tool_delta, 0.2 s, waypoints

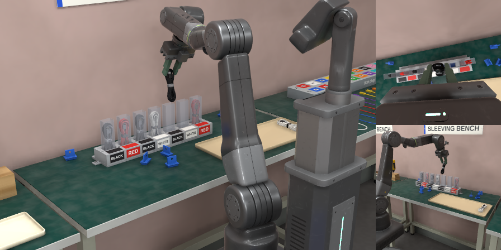R -66 475 1805, -32 87 36, 82 7 56, 31. Base. Camera 739, 0 35 94, 100 1 0

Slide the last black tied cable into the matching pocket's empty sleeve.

R517493508498500488491
